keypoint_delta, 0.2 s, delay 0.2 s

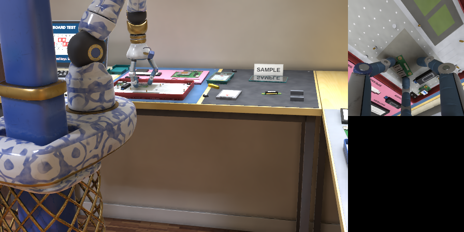R -139 432 1754, 1 100 -1, -100 1 -6, 50, tips 0 -33 146, 29 16 146, -29 17 147. Base. Camera 1261, -1 31 95, 100 3 0

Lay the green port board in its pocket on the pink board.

R500503501483501500516500502t500510500i491495500m505497500 B500500500
